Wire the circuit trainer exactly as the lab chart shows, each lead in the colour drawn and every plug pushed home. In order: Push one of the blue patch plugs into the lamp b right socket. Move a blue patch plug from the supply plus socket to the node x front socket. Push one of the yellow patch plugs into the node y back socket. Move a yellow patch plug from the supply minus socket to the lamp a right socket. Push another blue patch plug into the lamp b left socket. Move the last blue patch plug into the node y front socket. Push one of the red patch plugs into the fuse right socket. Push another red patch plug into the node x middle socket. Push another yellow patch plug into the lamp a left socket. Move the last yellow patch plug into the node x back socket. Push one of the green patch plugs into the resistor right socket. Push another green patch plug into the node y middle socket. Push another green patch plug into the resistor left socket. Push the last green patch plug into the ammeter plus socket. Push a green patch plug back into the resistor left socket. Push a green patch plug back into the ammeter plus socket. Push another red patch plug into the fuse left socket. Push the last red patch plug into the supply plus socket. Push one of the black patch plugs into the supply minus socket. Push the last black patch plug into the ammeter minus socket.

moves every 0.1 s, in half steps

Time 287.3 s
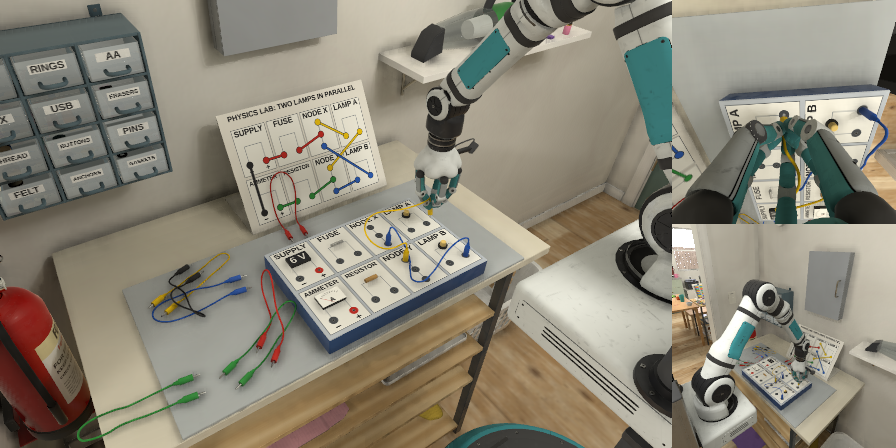C539 R559677487500600500457500409003t500490647i512495649m506504646r498512648l490497647e597538432

hold
Rl517504490
R502498499
hold
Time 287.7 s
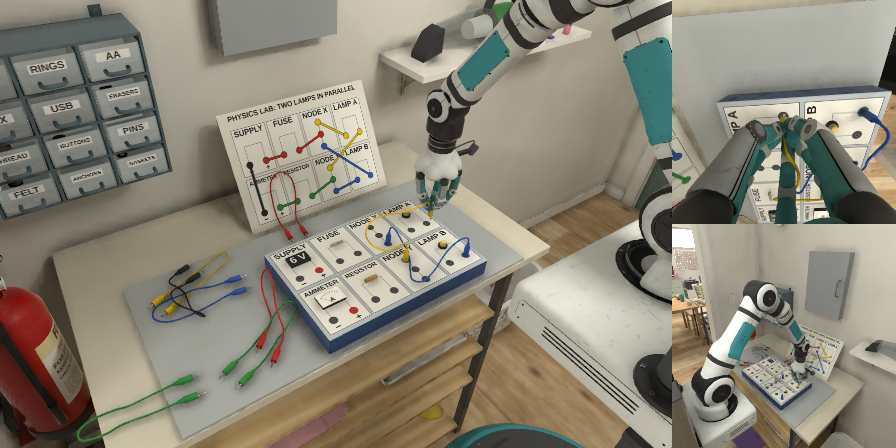C539 R559678487500600500457500409004t500490647i512495649m506504646r498512648l490497647e597538432

hold
R498500499l517503490
R495502497
R495502497
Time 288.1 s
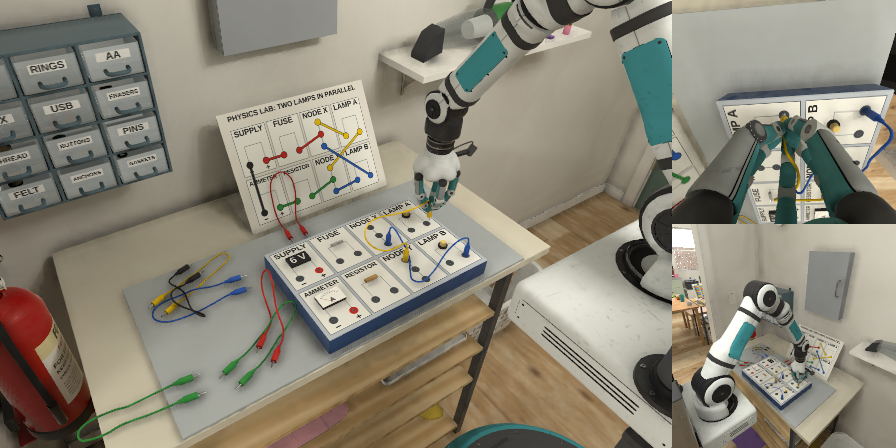C539 R558678487500600500457500410004t500490647i512495649m506504646r498512648l490497648e597538432

R498502499
R499502498
R501504498
R501504498l517504490
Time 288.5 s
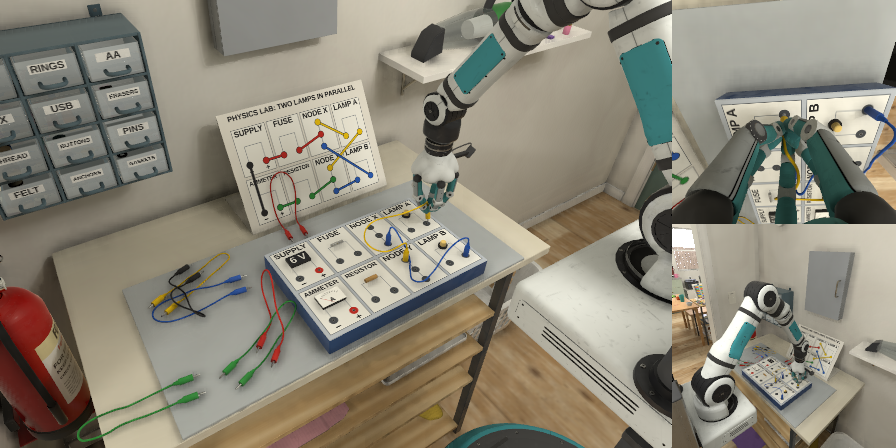C539 R558679487500600500457500409004t500490647i512495649m506504646r498512648l490497648e596539432

hold
R502502499
R504504499
hold
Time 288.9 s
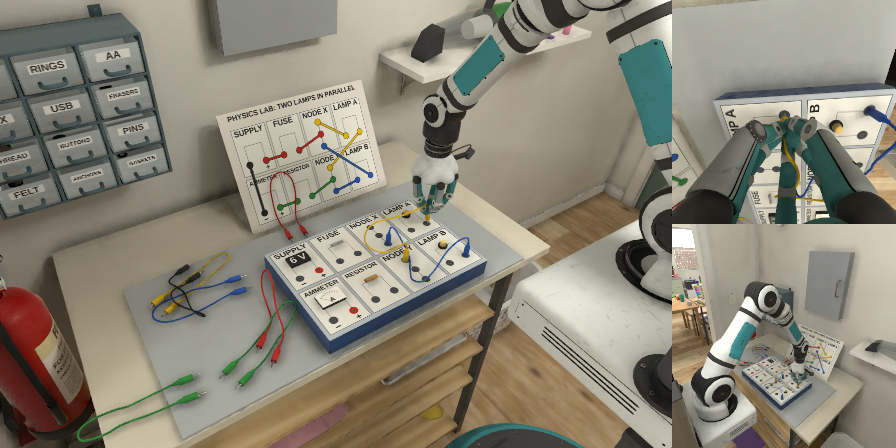C539 R558680487500600500457500409004t500490647i512495649m506504646r498512648l490497648e596539433

R504502499
R504504501
R504504501
hold
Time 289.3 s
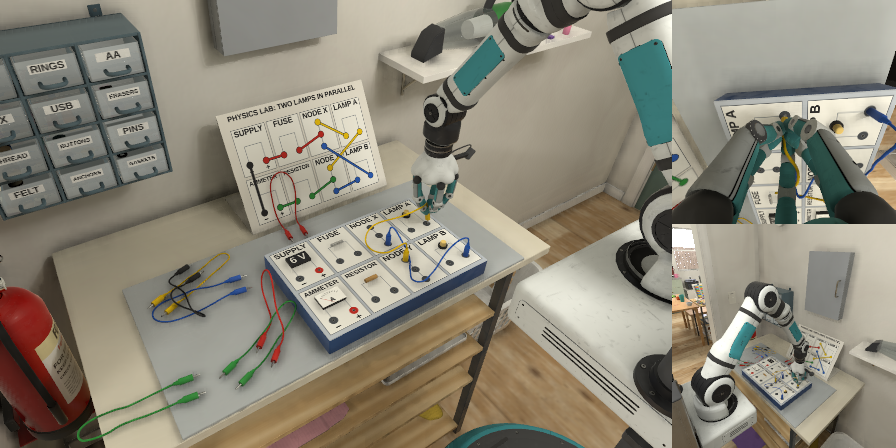C539 R558680487500600500457500409004t500490647i512495649m506504646r498512648l490497648e596539433

hold
R504504499500502500500
R504508499
R505514496
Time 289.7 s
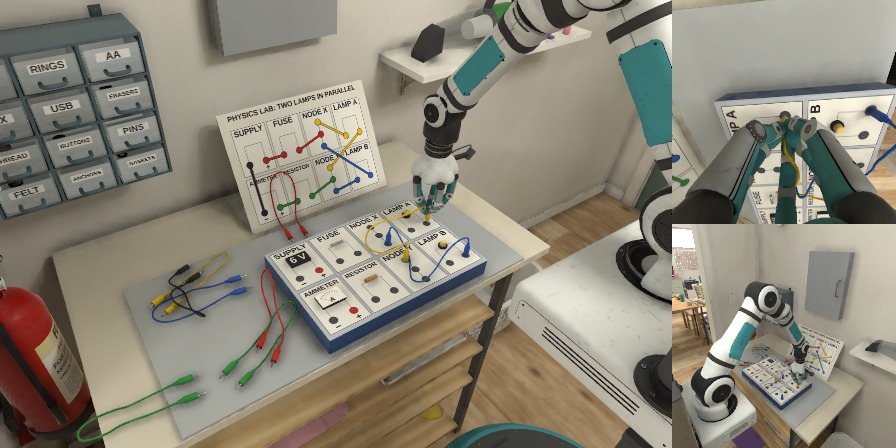C539 R558680487500600500457500410003t500490647i512495649m506504645r498512648l490497648e596540433

R505518496
R506520498
R506520498
R506522498l516505490
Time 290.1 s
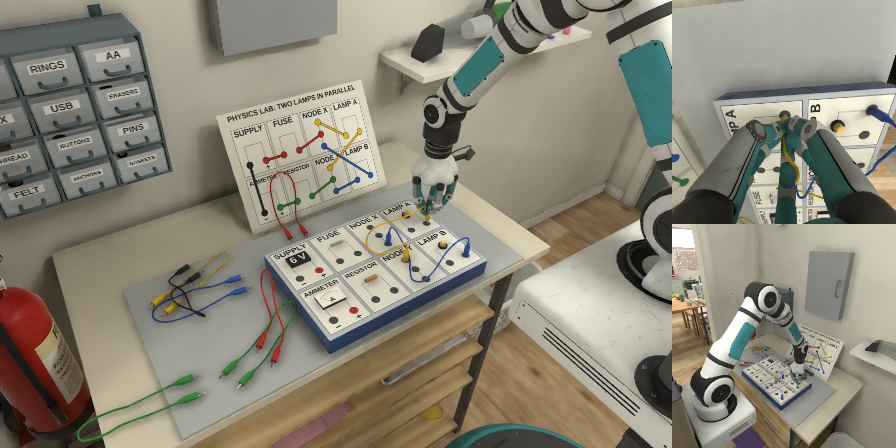C539 R557681487500600501457500410003t500490647i512495649m506504645r498512648l490496648e595540433

R506522500
hold
R506522500
R505524496
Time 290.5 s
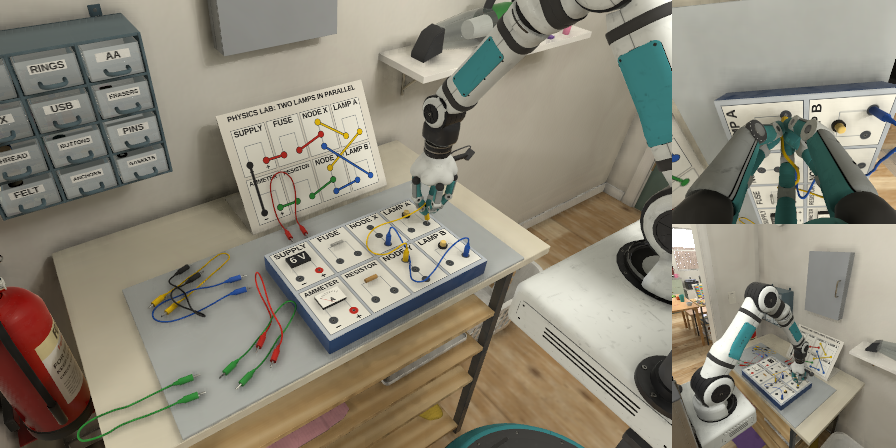C539 R557681487499600500457500410003t500490648i512495649m506504644r498511648l489496648e595540434

hold
R511522495
hold
R513524501
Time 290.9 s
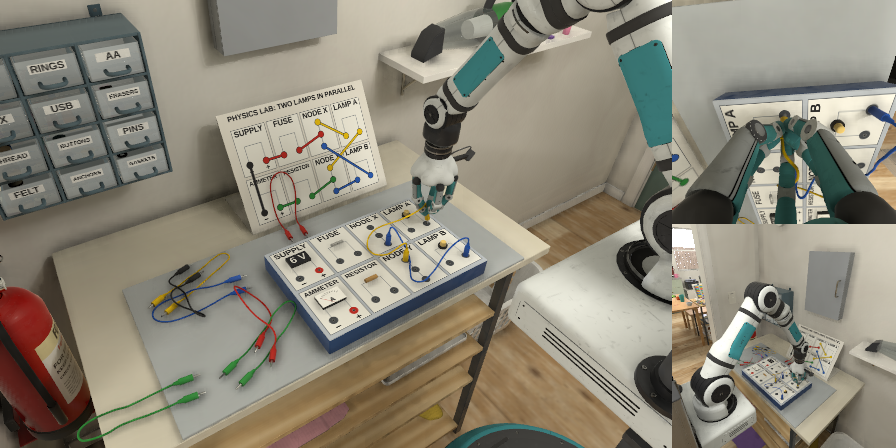C539 R557681487499600501457500410003t500490648i512495649m505504644r498512648l489496648e595540433

R509524502
hold
hold
R507524496
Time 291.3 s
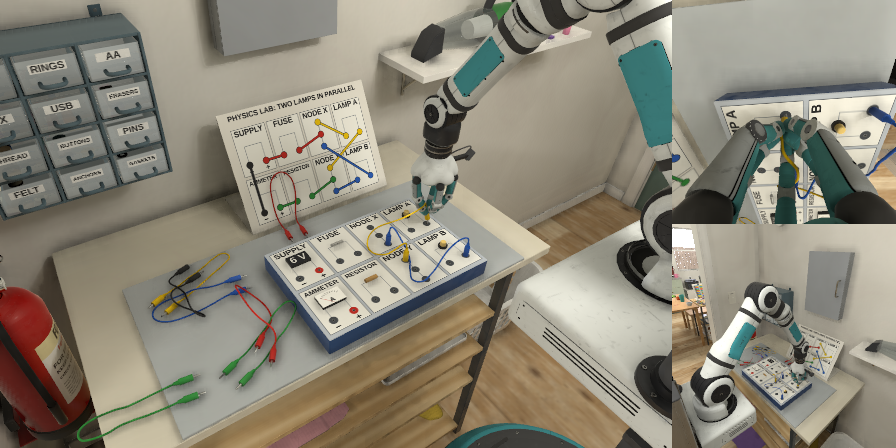C539 R557681487499600501457500410003t500490648i512495649m505504644r498511648l489496648e595540434

hold
R508524498
hold
hold
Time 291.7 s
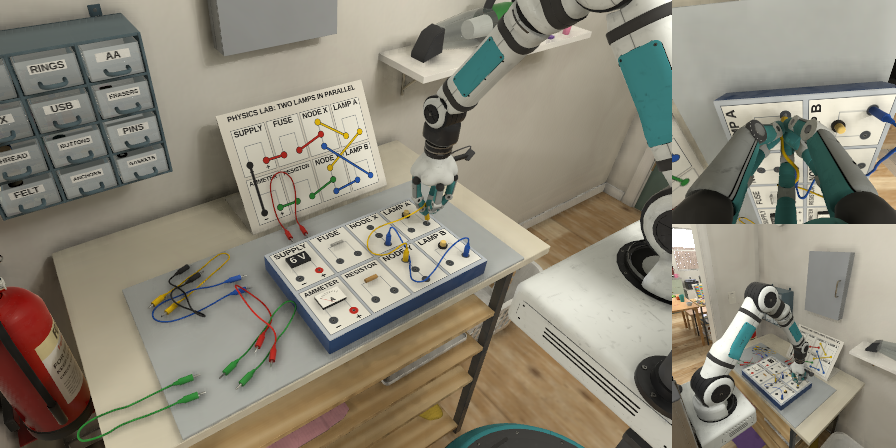C539 R557681487499600501457500410003t500490648i512495649m505504644r498511648l489496648e595540434

R506508500
R510512497
R512512497
R512508497l508503495
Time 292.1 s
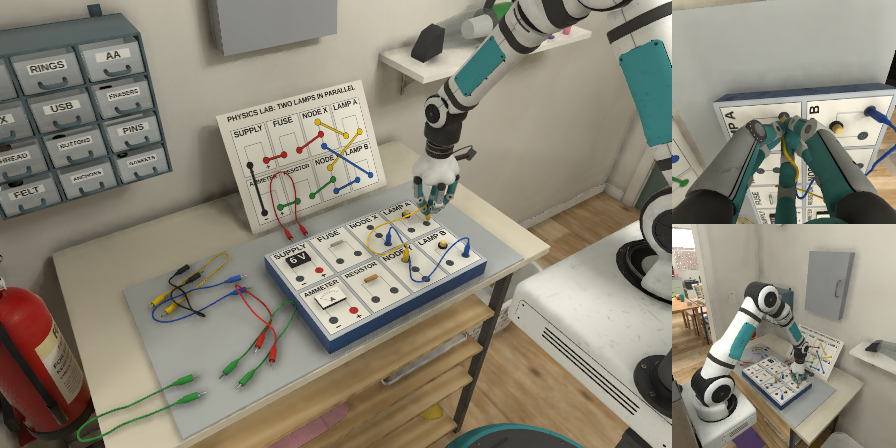C539 R558680487500600500457500410003t500490648i512495649m506504645r499511648l490496648e596540433

R508508498l512505493
Rl515506490
Rl516506490
Rl516506490
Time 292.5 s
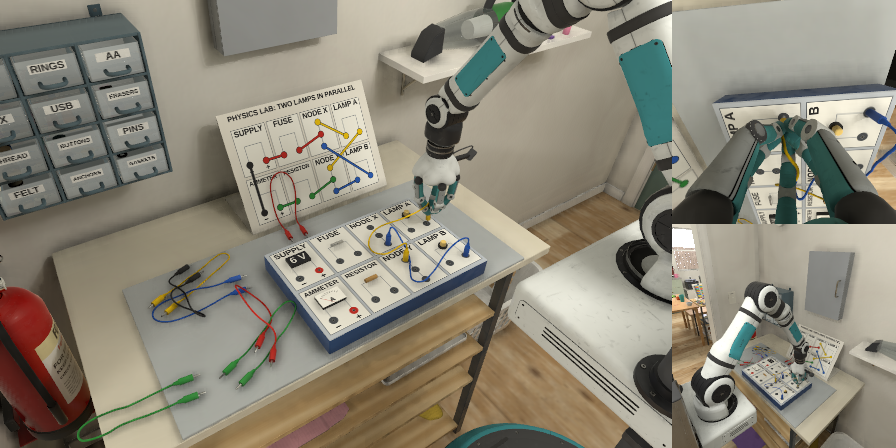C539 R559681487500600500457500410003t500490647i512495649m506504645r500511648l490497647e596540433

Rl516505490
hold
Rt500495499i503500499m505506501r498502500l509503494
Rl506502495
Rm505507501r497503501l503501496
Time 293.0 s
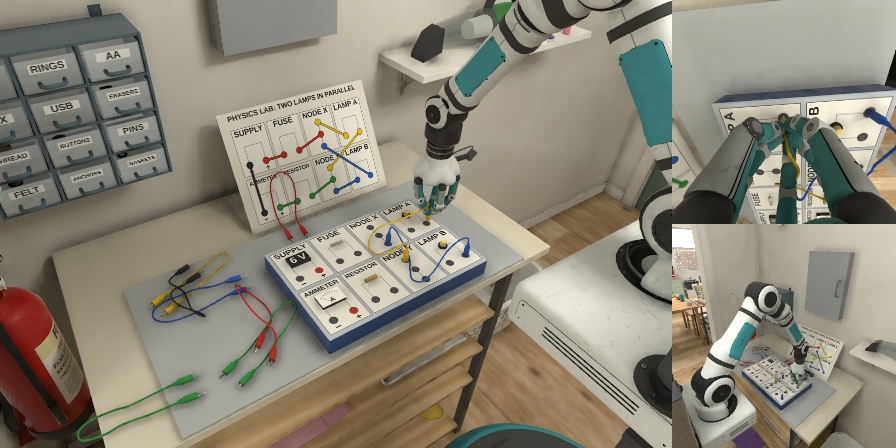C539 R559681487500600500457500410009t500487646i515494649m509508646r500513647l492498645e596540433

Ri499501498m504507500r496501501l499500499
Rm503507500r496499501l494498503
Rm500502499r497497500l491497505
Rm498497499r500496499l495498503
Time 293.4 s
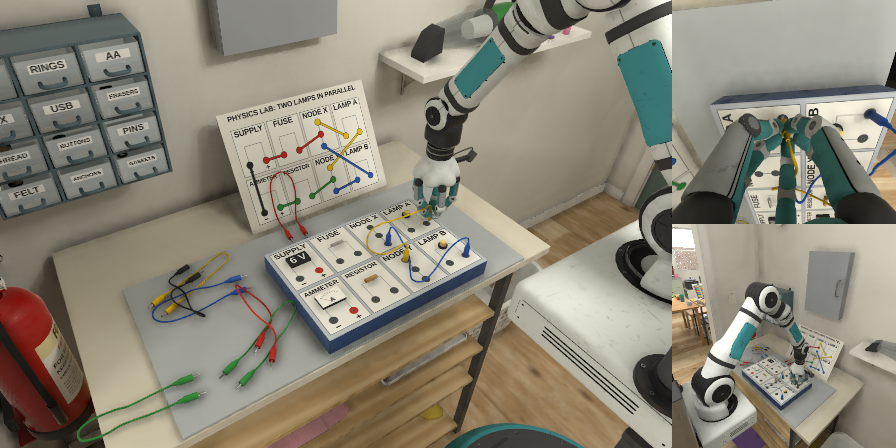C539 R559682487500600500457500410016t500485646i514495647m513514646r496514649l490498645e596540434

Rr503497499l499499501
Rm498496500r505499499l502500500
Rr507500498
Rr504501499
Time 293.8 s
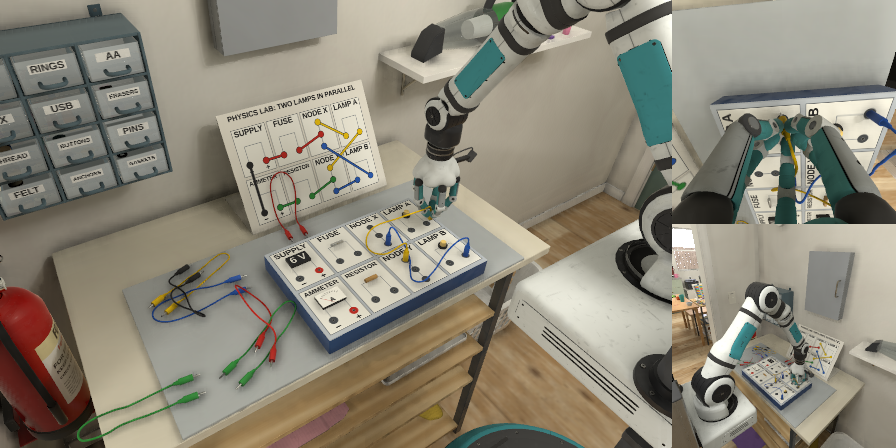C539 R559682487500600500457500410012t500485646i514495647m511511646r498513648l487496647e596540434

Ri499501499
Ri498502499
Rr500499500
Ri499501500m498500500r497499499
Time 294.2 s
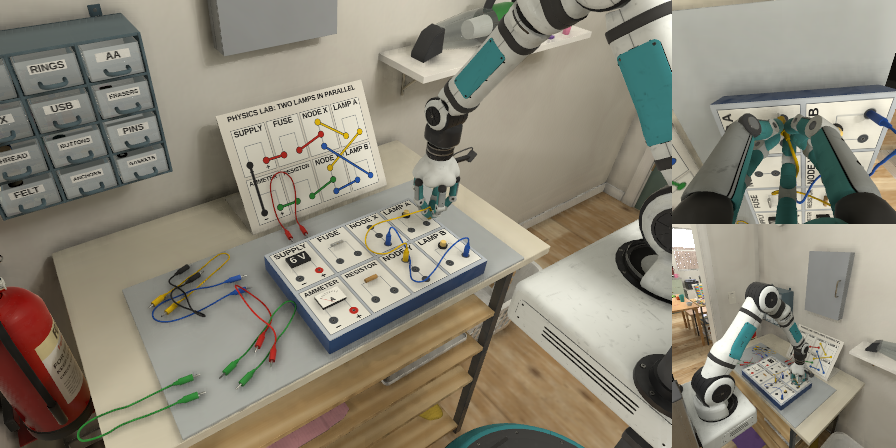C539 R559682487500600500457500410013t500485646i513496646m512510646r499513648l488496647e596540434

Rm497500500r496498499l499500500
Rt500508499i493502499m493495499r499492497l506502498
hold
Rt500507499m494495499l507502498
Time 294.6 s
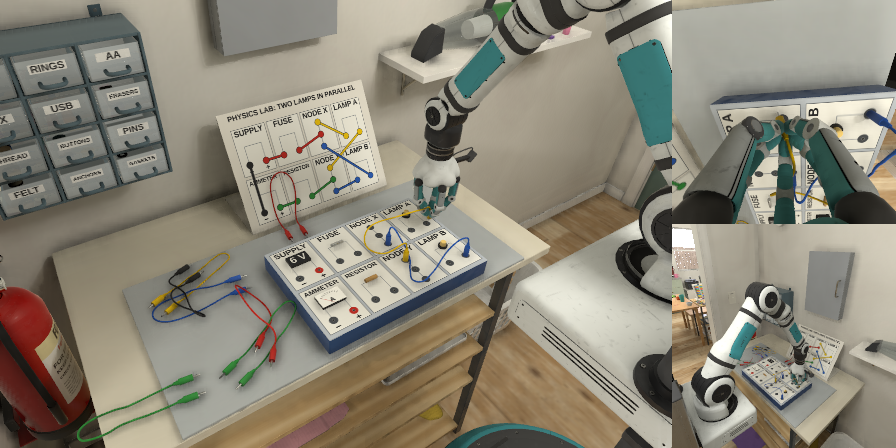C539 R559682487500600500457500410008t500489647i511496647m508510647r495510648l489497647e596540434

Rt500509498i491503497m494493498r503490496l511503496
Rt500513495i488504494m493492496r505486493l512503494
Rt500516493i486505492m492490495r504484492l514503492
Rt500518490i484504490m491487492r505482490l516504490
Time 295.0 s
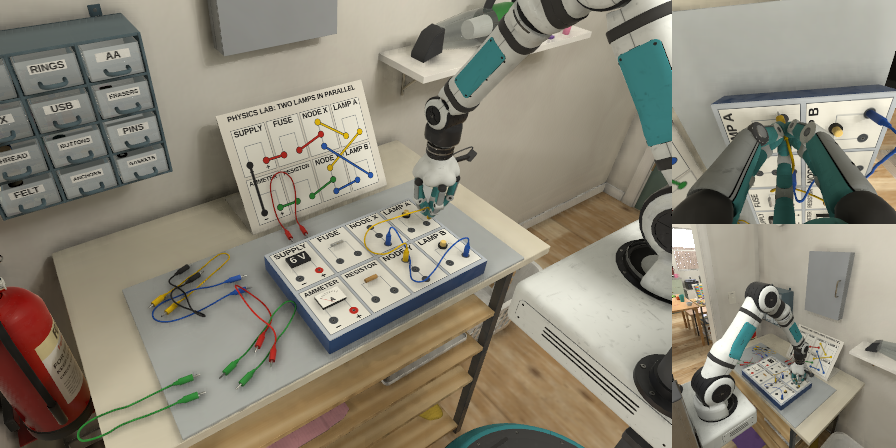C539 R559681487500600501457500410006t500492648i508499647m506510649r493510649l492498647e596540433

Rt500518488m491486491l516503490
Rt500518485i485501490r507484490l516502490
Rt500501497i498498499l502500499
R504502499t500501498
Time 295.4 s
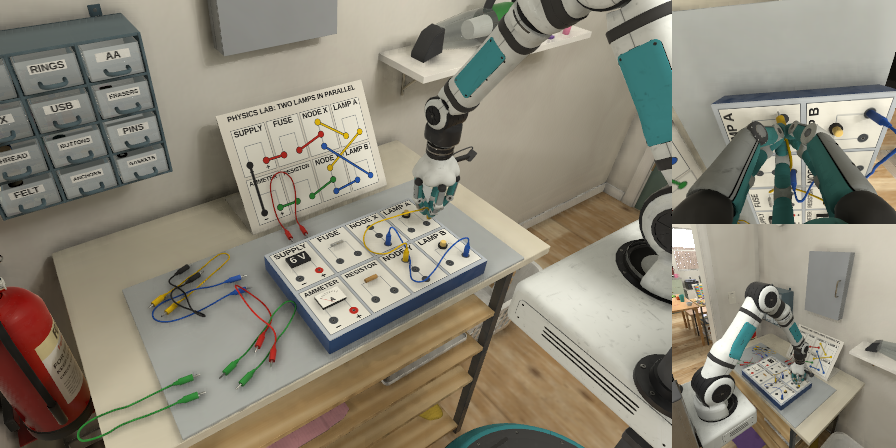C539 R559681487500600501457501410005t500492646i508500646m506510649r491508649l492498647e596540433

Rt500502499i498498499
Ri497500498
Ri495501497
Ri493503496
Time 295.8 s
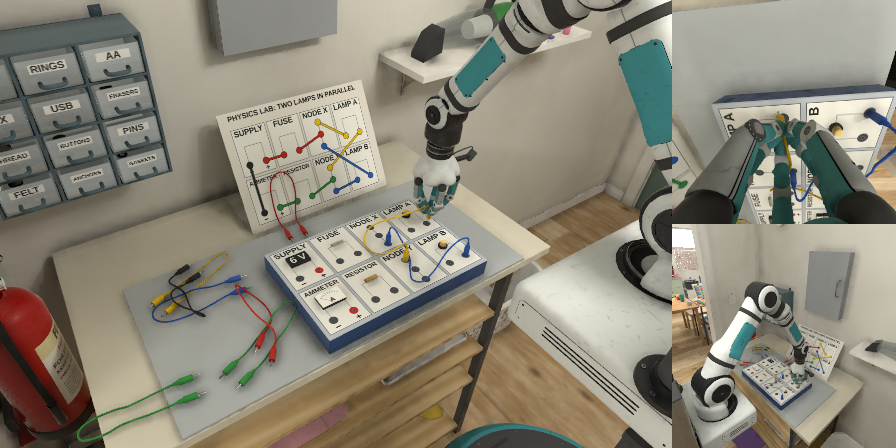C539 R559681487500600501457501410006t500489648i508497646m505508648r490507648l491496647e596540433

R504504501502500499500i492504495
R505502505504500499500i494503496
R505502511503500497500i496502497
R506502515i495503497l504503498
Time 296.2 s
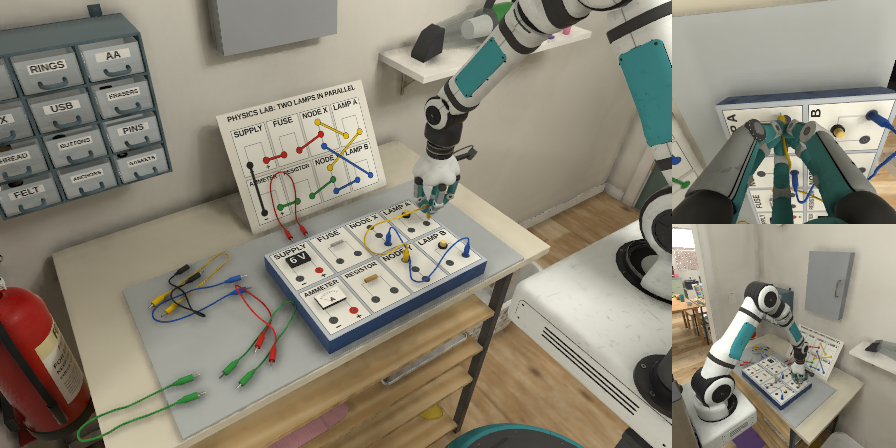C539 R559681488501600502457502410005t500489648i507497646m505507648r490506648l490495648e596540433

R507502509502500499500l506504496
Ri493504496r509489492l510507493
Ri492505495l514509491
Ri492505496r509490492l514509490
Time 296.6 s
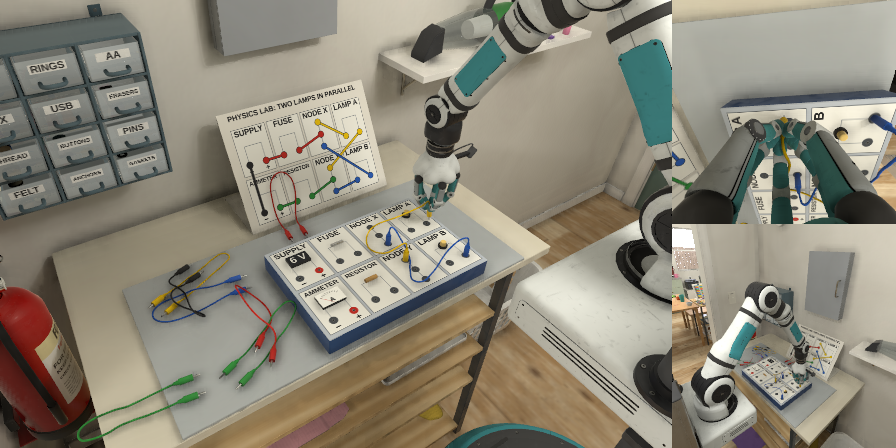C539 R559681490501600504457504410004t500488648i508497646m504507647r490504647l490495648e596540433

Ri496502498m500497497r510501497l514510490
Ri495502498m501497497r515501495l514511490
Ri493501496r516500493l514511490
Ri491500495m496492494r517497491l514509490
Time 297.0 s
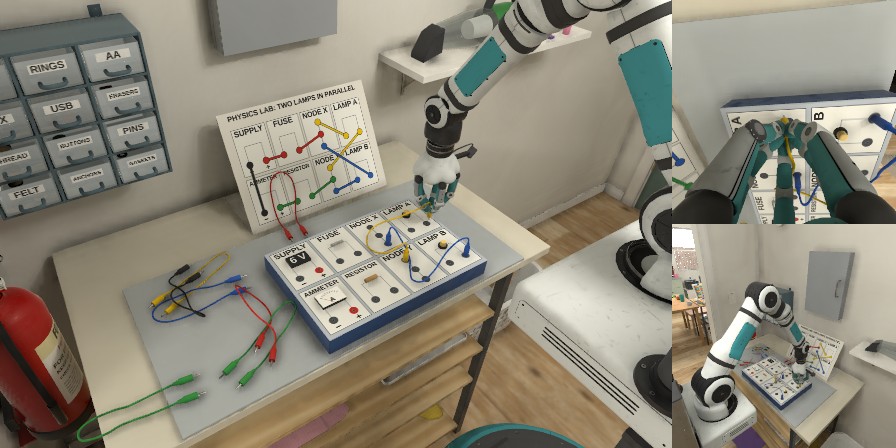C539 R559681489501600503457504410007t500489648i509499647m509509647r495510648l492501646e596540433

Ri488500493m491489492r516491490l515505490
Ri485500491m488490492r512488490l516500490
R502502499
Ri497502499m492498499r494493500l502495500
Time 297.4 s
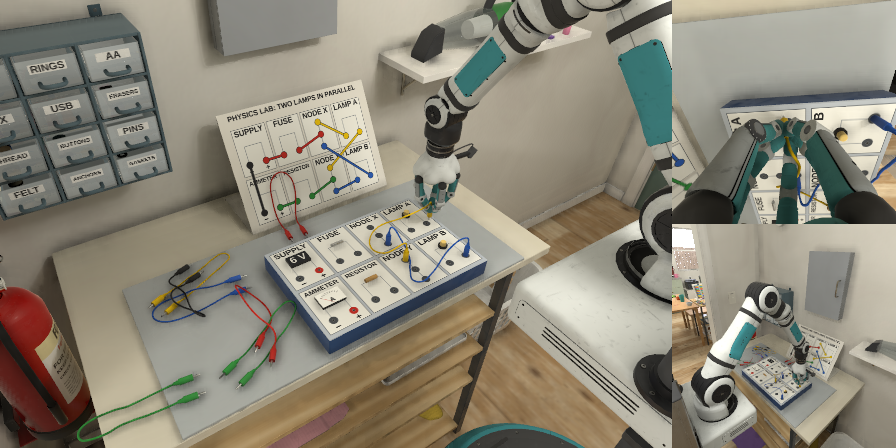C539 R559681490501600504457504410008t500488648i508496646m510506647r502511645l493501645e596540434

Ri495505498m493499499l503492500
Ri494507497l504490500
Ri494504497m494497496r499493497l507491498
Ri491504495m492493494r500490495l510493496
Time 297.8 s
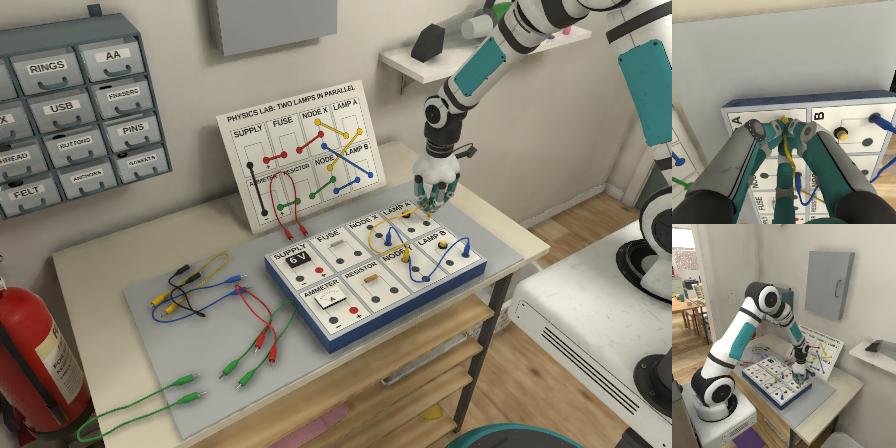C539 R559680490501600504457504410006t500488648i509498647m506508648r495509647l491496647e596540433

Ri489504493m495494495r502487493l512495494
R504500499i487504491m497496497r505485491l515498492
R504494499i486505491m498496498r506486491l517501490
R500486492i485506490m498494497r508487491l517503489
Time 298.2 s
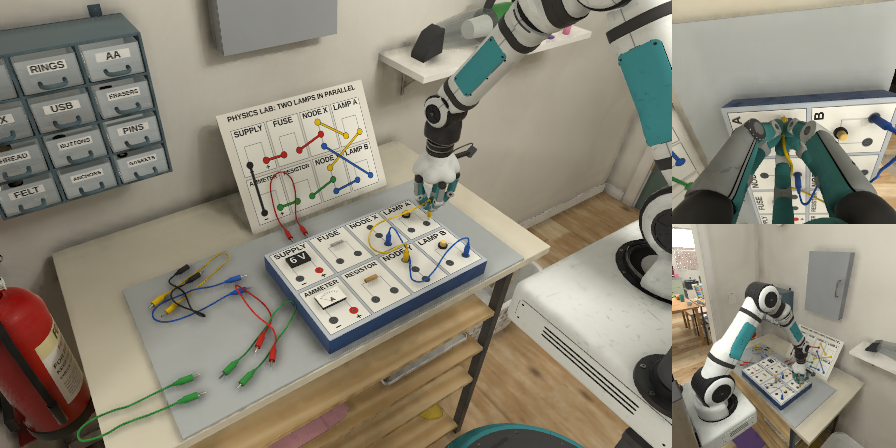C539 R559680490501600504457504410004t500487649i508497647m504507646r493505646l492495647e596540433

R491478482
R488480478
R492488488
hold
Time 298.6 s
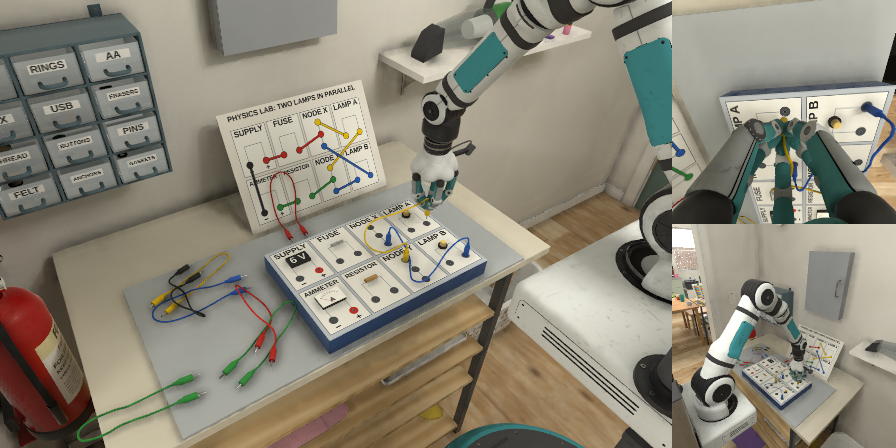C539 R557677486501600504457504410003t500487649i509497647m505507646r494505646l492495647e596537430

hold
Ri495503497m498497498r504500499l504505497
Ri493504496m497495497r506499498l506507496
Ri490505494m496493496r508498497l508509494
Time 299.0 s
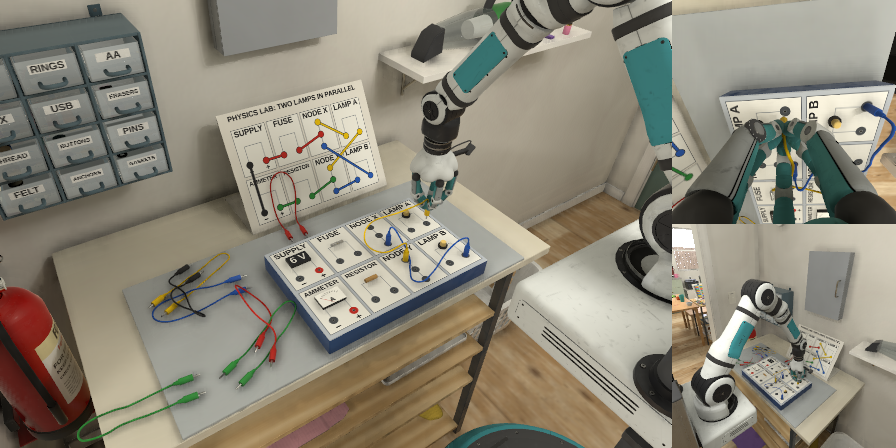C539 R557677486501600504457504410004t500489648i509497647m505508647r495508647l491498647e596537430

Rt500506497i488506492m494490494r508494494l512508492
Rt500508496i486506490m492488493r508491493l514507491
Rt500511494i484506489m491487491r508488491l515506490
R506500498
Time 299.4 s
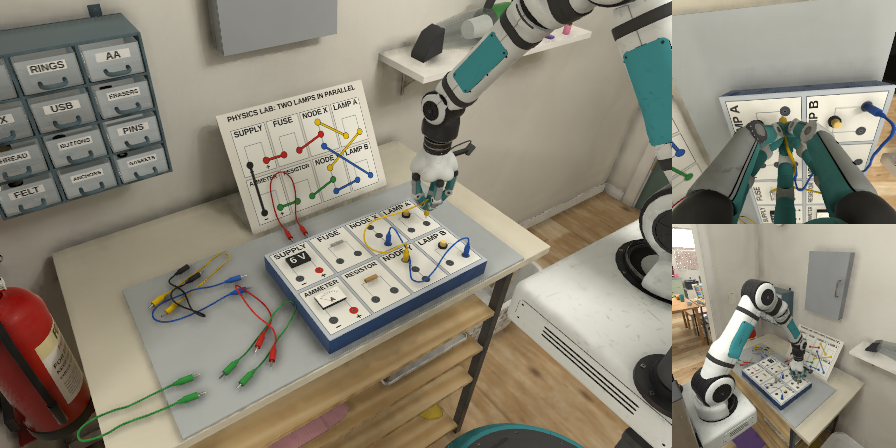C539 R557677486501600503457504410002t500491647i508498647m506507647r497509647l492499646e596537430

R508504498t500504498i495501498m496496496r500493497l505498498
R508508500t500506497i493502496m495494495r500490496l507497497
R508510498t500508495i491502495m493493494r500487494l509497495
R506506498t500511493i488504493m492491492r502485492l512498493
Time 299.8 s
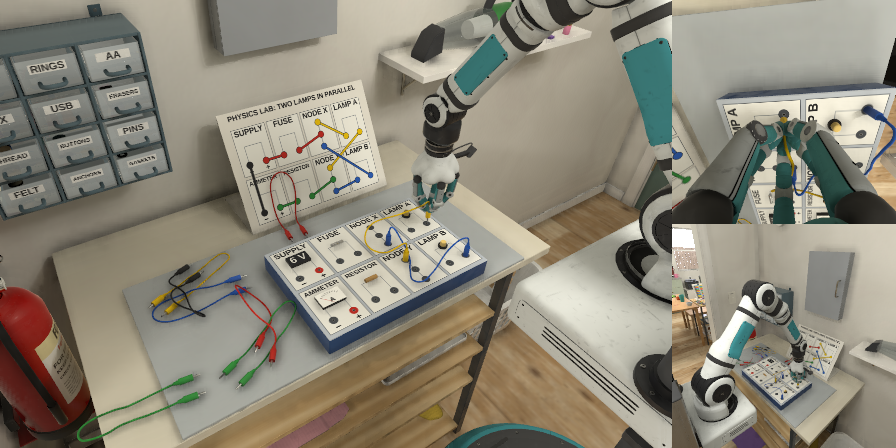C539 R558679486501600503457504410002t500491647i509497647m505508647r494507647l491496647e596538431

R504502499t500513491i486505491m491489491r505485490l514501491
R502500499t500515490i485505490m491487490r508485489l516504490
hold
hold
